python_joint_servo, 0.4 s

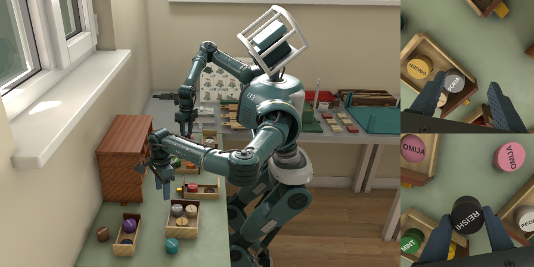R joints 115 35 -122 118 -79 66 -65, 386 -131 100, 1 0 -100, -64 -77 -1, 40. L joints 96 67 -97 104 92 -88 68, 439 341 121, 0 0 -100, 51 -86 0, 56. Torso joints 351. Base. Camera 291 1267 851, 2 -88 -47, -100 -3 1
right.servo_j([2.002, 0.611, -2.130, 2.055, -1.384, 1.146, -1.140])
right.gripper.move(0.040)
left.servo_j([1.678, 1.166, -1.692, 1.820, 1.609, -1.543, 1.185])
left.gripper.move(0.056)
torso.move(0.351)
base.move(0.000, 0.000, 0.000)

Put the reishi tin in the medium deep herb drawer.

right.servo_j([1.973, 0.638, -2.122, 1.739, -1.287, 1.226, -1.448])
right.gripper.move(0.031)
